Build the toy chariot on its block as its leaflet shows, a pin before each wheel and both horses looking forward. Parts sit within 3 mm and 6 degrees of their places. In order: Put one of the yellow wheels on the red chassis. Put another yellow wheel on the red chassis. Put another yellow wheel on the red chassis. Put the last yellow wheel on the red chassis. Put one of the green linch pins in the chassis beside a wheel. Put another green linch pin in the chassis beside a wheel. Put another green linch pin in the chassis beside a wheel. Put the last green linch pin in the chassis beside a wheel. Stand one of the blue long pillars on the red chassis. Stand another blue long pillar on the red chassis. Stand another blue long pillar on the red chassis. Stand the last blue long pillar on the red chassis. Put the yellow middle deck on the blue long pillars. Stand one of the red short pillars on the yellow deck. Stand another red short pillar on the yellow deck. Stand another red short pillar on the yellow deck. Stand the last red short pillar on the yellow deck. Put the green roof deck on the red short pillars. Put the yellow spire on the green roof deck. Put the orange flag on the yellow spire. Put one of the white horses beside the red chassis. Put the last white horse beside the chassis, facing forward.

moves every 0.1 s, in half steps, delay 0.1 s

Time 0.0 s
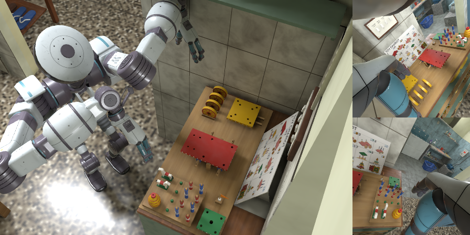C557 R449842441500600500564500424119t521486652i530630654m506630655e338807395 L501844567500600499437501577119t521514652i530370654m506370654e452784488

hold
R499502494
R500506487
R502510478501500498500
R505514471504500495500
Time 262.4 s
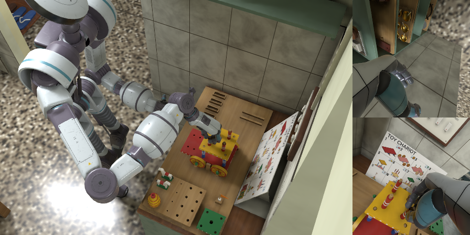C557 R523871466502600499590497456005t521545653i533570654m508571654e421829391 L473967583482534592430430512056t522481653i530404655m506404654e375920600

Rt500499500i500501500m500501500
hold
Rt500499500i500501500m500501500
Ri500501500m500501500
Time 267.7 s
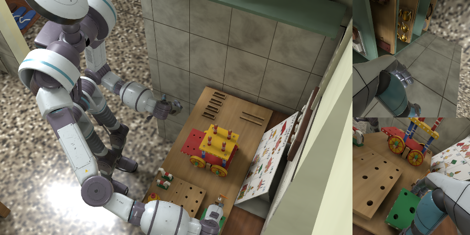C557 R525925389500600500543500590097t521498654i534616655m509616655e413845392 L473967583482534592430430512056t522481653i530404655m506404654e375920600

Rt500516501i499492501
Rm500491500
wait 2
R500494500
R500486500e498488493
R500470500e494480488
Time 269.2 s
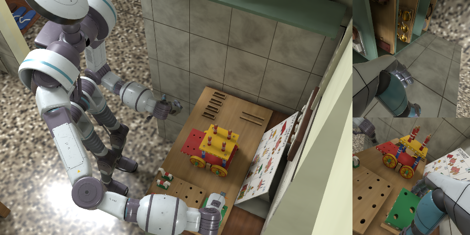C557 R525897394500600499543501590095t521500654i533616655m509616655e408833385 L473967583482534592430430512056t522481653i530404655m506404654e375920600

R507430559e498476493
R510434569
R511438571
R511444574
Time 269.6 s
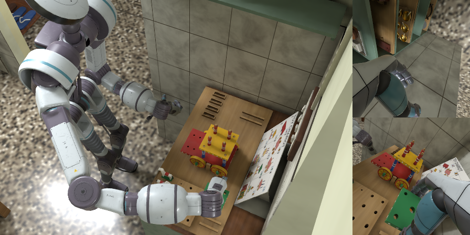C557 R527883407500600499543501590095t521500654i533616655m509616655e408828384 L473967583482534592430430512056t522481653i530404655m506404654e375920600

R511444577
R512448580e513482503
R512450580501498498500e518482503
R512452580e518484506
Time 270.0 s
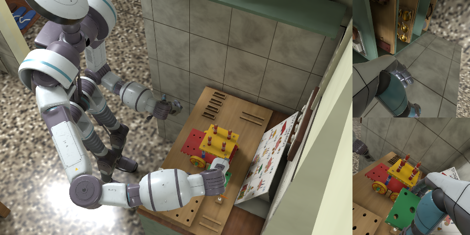C557 R528873421500600499543501590095t521500654i533616655m509616655e410826384 L473967583482534592430430512056t522481653i530404655m506404654e375920600

R510456581e523488510
R511458584e526488512
R511464587e530492513
R513466588e532492514
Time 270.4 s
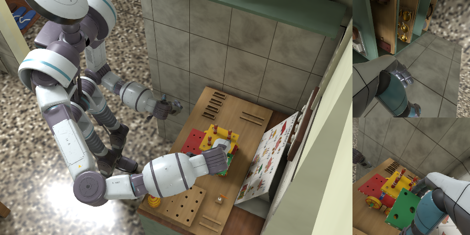C557 R530864437500600499543501591095t521500654i533616655m509616655e415823386 L473967583482534592430430512056t522481653i530404655m506404654e375920600

R513468588e535492517
R513474588e534494519
R511486584e534498521
R510498576e528502519
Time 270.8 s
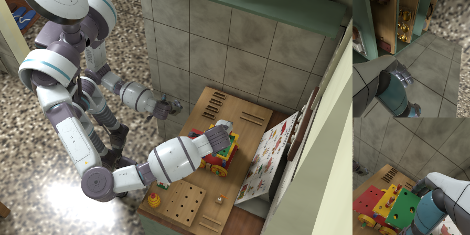C557 R533858458500600499543501590095t521500654i533616655m509616655e424821391 L473967583482534592430430512056t522481653i530404655m506404654e375921600

R509506560
R505526542
R503536525503500500500
R501532511
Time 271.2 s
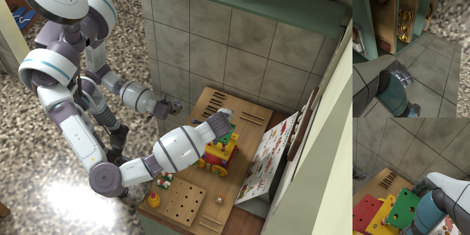C557 R535861469500600499542501591095t521500654i533616655m509616655e428824394 L473967583482534592430430512056t522481653i530404655m506404654e375920600

R500522503
R500512500
hold
hold
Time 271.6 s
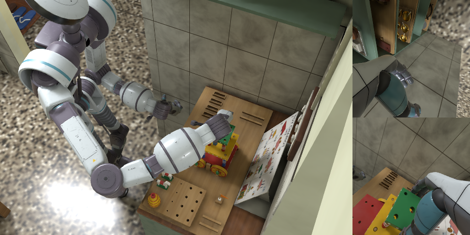C557 R535865470500600500543500590095t521500654i533616655m509616655e428825394 L473967583482534592430430512056t522481653i530404655m506404654e375920600

hold
hold
R498504499498502499500
R499508502
R499510502500502500500
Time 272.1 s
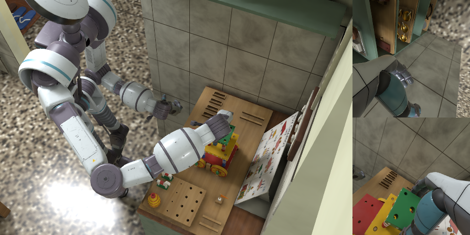C557 R535865470501600500543500590095t521500654i533616655m509616655e427825394 L473967583482534592430430512056t522481653i530404655m506404654e375920600

R500508500
R500508500
R500508500
R500508500
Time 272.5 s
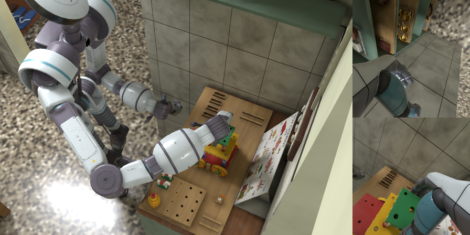C557 R535867470500600500544500590095t521500654i533616655m509616655e427827394 L473967583482534592430430512056t522481653i530404655m506404654e375920600

R500508500
R500508500
R500508500
hold
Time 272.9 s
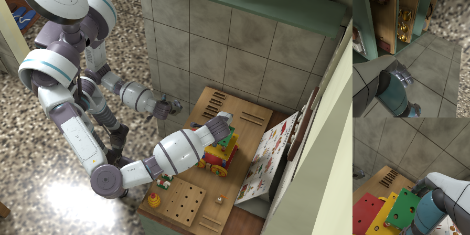C557 R535869470500600500544500590095t521500654i533616655m509616655e427827394 L473967583482534592430430512056t522481653i530404655m506404654e375920600

R500502500
hold
hold
Rt500508501i500496501m500496500
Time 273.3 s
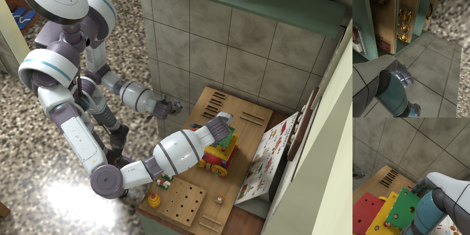C557 R535869470500600500544500590095t521500654i533616655m509616655e427828394 L473967583482534592430430512056t522481653i530404655m506404654e375920600

Rt500499500i500499500m500499500
Ri500501500m500501500
hold
Rt500500501i500501500m500501500
Rt500499500i500501500m500501500
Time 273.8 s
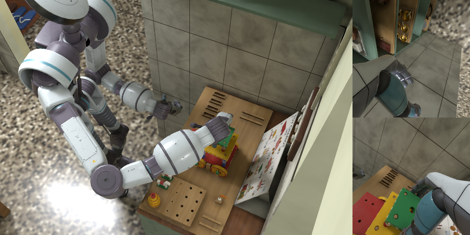C557 R535869470500600500544500590099t521498654i534617655m509617655e427828394 L473967583482534592430430512056t522481653i530404655m506404654e375920600

Rt500496500i500505500m500505500
Ri500504500
Ri500503500m500505500
Ri500501500m500502500
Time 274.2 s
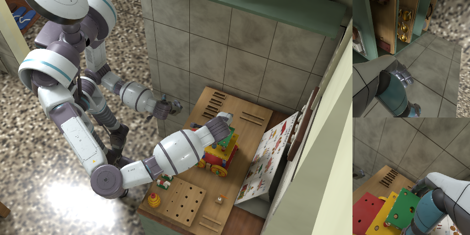C557 R535869470500600500544500590108t521494654i534622655m509622655e427828394 L473967583482534592430430512056t522481653i530404655m506404654e375920600

R500486500t500499500i500501500
R500462500i500501500e504476498
R494440495500506500500
R478434486500518500500
